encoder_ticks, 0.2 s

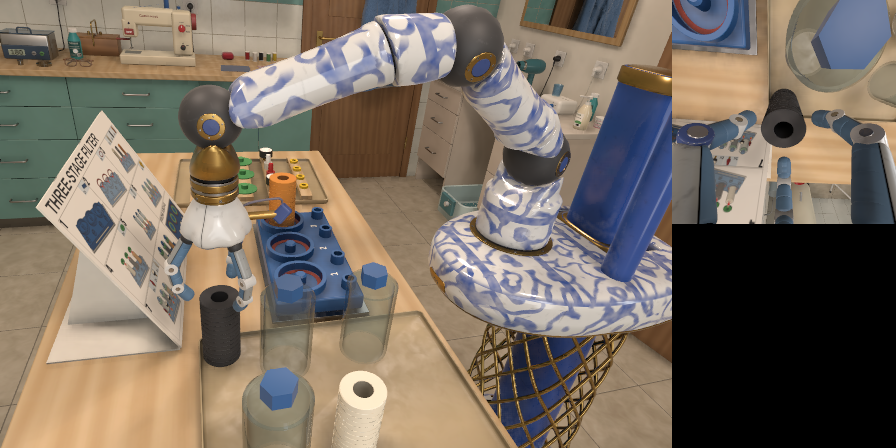R joints -26 50 -29 68 23 67 -66, 629 103 137, 0 -1 -100, 45 89 -1, 71, tips 0 -43 146, 38 22 146, -38 22 146. Torso joints 592. Base. Camera 644 649 552, -28 -83 -49, -96 27 9
1751,2621,1717,2822,2315,2816,1299,71,0,-43,146,38,22,146,-38,22,146,592,0,0,2048

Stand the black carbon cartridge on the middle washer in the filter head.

1744,2642,1708,2837,2337,2786,1294,71,0,-44,146,38,22,147,-38,22,146,592,0,0,2048
